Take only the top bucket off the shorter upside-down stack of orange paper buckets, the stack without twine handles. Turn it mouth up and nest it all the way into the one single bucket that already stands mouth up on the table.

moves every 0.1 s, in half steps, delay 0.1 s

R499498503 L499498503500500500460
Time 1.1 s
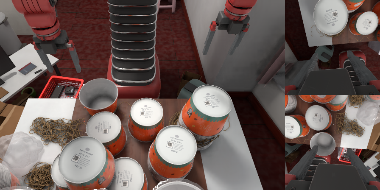C554 R438622361500600500400500498080e431546410 L568615378500600500400500498080e570547428

L490498489496502502460
L473500471488504503460
L450502444480508505460
L432504424472512506460
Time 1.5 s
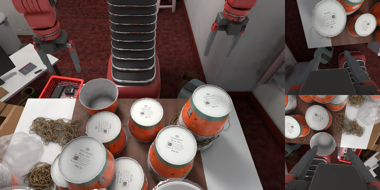C554 R438622361500600500400500498080e431546410 L566616376499600497400499499057e569547427

L420504409468514508500
L415506403465516510500
L414504401463516511500
L414504401463514511500
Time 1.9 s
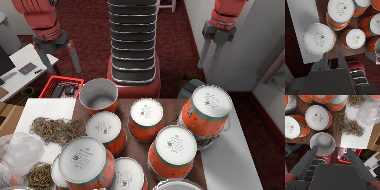C554 R438622361500600500400500498080e431546410 L553617360493598481401494508024e563550424

L413504404463514511500
L413504404463514511500
L413504404463516511500
L415504403463516511500
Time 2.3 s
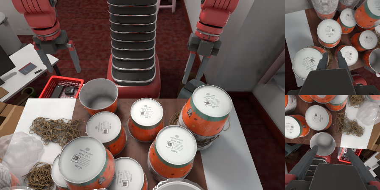C554 R438622361500600500400500498080e431546410 L538618343484591463402490518024e557554420

L414504405463516511500
L414502405463514511500
L423502415465512510500
L435500431470510507500
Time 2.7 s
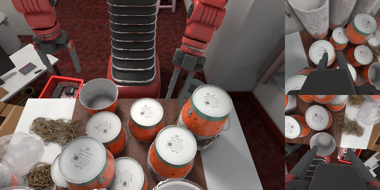C554 R438622361500600500400500498080e431546410 L524619327474581448405488530024e550560414

L457500456479506503500
L478496477487502501500
hold
R502496504
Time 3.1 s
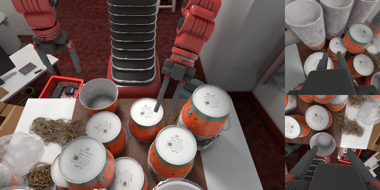C554 R438622361500600500400500498080e431546410 L517620319470575441407490534024e544564410

hold
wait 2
R500498504
L501494506
hold
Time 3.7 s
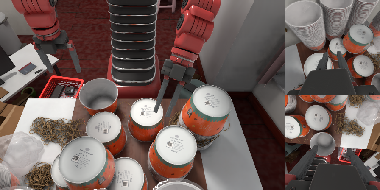C554 R438622361500600500400500498080e431546410 L516620319470574440407490534024e544564410

L501494506
hold
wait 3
R501504502e502510495 L499504503e497506495
R501518502e502522495 L500518504e500518496
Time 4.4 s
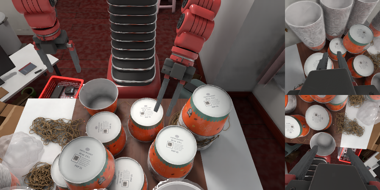C554 R438622361500600500400500498080e431546410 L516619319470574440407490534024e544565410

R499534503e502540495 L500534504e498536496
R499550503e503550497 L502550504e498550496
R499560503e505558496 L501560502e496560495
R501562502e505560496 L499562503e497560495
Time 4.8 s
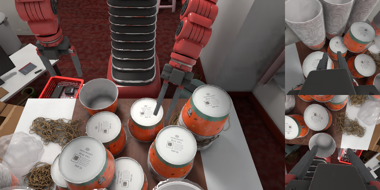C554 R438629361500600500400500498080e431551410 L516626319470574440407490534024e544570410

R502558504e503562497 L499558503e498558496
R500556504e503562497 L500556504e498558496
R500552504e503560497 L502552504e498556496
R500556504e503560497 L502554504e498558496
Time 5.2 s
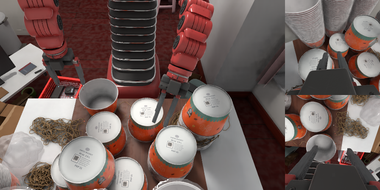C554 R438640361500600500400500498080e431561410 L516637319470574440407490534024e544580410

R502554504e503560497 L501552502e498556496
R500554504e503560497 L500554504e498556496
R499550503e503558497 L500550504e498554496
R499544503e503554497 L500544504e498550496
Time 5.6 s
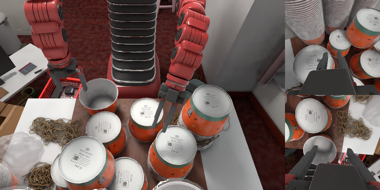C554 R438649361500600500400500498080e431571410 L516646319470574440407490534024e544590410

R501530502e502542495 L501530502e498538496
hold
R501502502
L500498504
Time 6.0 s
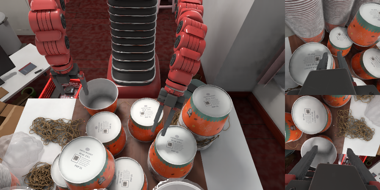C554 R438655361500600501400500498080e431578410 L517652319470574440407490534024e544597410

hold
hold
hold
L499522503500500500497
L498546501
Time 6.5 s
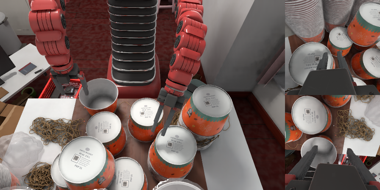C554 R438655361500600500400500498080e431578410 L516652319470574440407490534024e544597410

L496556502
L496548502498500501497
L500532504
L498522505500500500497
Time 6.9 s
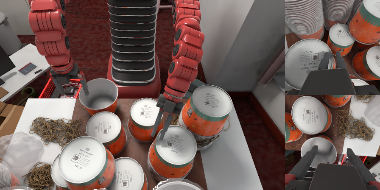C554 R438655361500600500400500498080e431578410 L516660319470574440407489534019e543601410

L500510504
hold
hold
L500500504500500500497
